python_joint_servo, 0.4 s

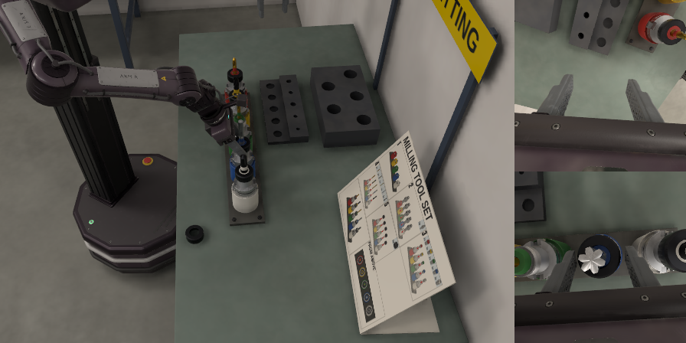R joints 61 27 -93 77 -38 -24 90, 567 -35 157, 37 27 -89, 58 -81 0, 59. L joints 101 67 -112 101 -77 1 -97, 454 360 316, 0 0 -100, -66 -75 0, 65. Torso joints 926. Base. Camera 1076 -816 1174, -32 55 -78, 87 49 -1
right.servo_j([1.073, 0.466, -1.631, 1.350, -0.664, -0.419, 1.572])
right.gripper.move(0.059)
left.servo_j([1.761, 1.169, -1.962, 1.771, -1.340, 0.025, -1.696])
left.gripper.move(0.065)
torso.move(0.926)
base.move(0.000, 0.000, 0.000)

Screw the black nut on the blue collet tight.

right.servo_j([1.205, 0.403, -1.782, 1.120, -0.710, 0.125, 0.971])
left.servo_j([1.760, 1.169, -1.962, 1.770, -1.338, 0.025, -1.696])
